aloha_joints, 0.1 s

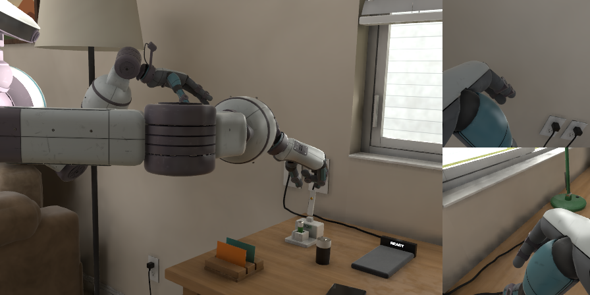R joints 126 12 -93 82 -134 61 -63, 916 224 155, 21 55 -81, 93 -36 0, 15, tips 21 33 153, 23 83 155, 9 54 93. L joints 42 60 37 134 49 -93 91, 608 518 358, 69 -33 -65, -48 -87 -7, 119, tips 21 13 152, 30 -130 154, 6 -130 154. Torso joints 289. Camera 591 -1011 450, 6 99 -16, 100 -6 2
[0.733, 1.053, 0.643, 2.337, 0.858, -1.625, 1.584, 1.00, 0.021, 0.013, 0.152, 0.030, -0.130, 0.154, 0.006, -0.130, 0.154, 2.201, 0.208, -1.629, 1.435, -2.336, 1.060, -1.094, 0.13, 0.021, 0.033, 0.153, 0.023, 0.083, 0.155, 0.009, 0.054, 0.093, 0.289]

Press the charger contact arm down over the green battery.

[0.733, 1.051, 0.646, 2.337, 0.859, -1.625, 1.582, 1.00, 0.021, 0.013, 0.152, 0.030, -0.130, 0.154, 0.006, -0.130, 0.154, 2.182, 0.202, -1.637, 1.424, -2.364, 1.046, -1.081, 0.13, 0.021, 0.033, 0.153, 0.023, 0.084, 0.154, 0.009, 0.054, 0.093, 0.289]
